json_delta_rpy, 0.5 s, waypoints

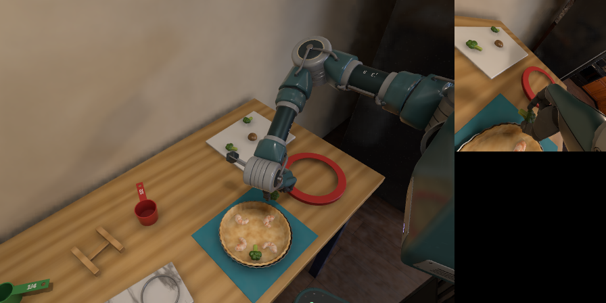R 381 -105 889, -1 0 -100, -19 -98 0, 15, tips 15 25 124, 15 66 126, 7 45 66, -10 42 59, -22 41 53. Base. Camera 262 422 1603, 32 -62 -72, -89 -46 0

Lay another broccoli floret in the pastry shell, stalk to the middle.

{"arm": {"position": {"x": -38.9, "y": 66.6, "z": -1.1}, "rotation": {"roll": 0.1, "pitch": 0.3, "yaw": 25.9}, "grip": 0.00, "thumb": {"thumb_x": 0.1, "thumb_y": 5.0, "thumb_z": -1.0}, "index": {"index_x": 0.7, "index_y": -5.6, "index_z": -1.3}, "middle": {"middle_x": 0.0, "middle_y": 0.1, "middle_z": 0.2}, "ring": {"ring_x": -0.1, "ring_y": 0.0, "ring_z": 0.0}, "little": {"little_x": 0.8, "little_y": -0.1, "little_z": -0.7}}}
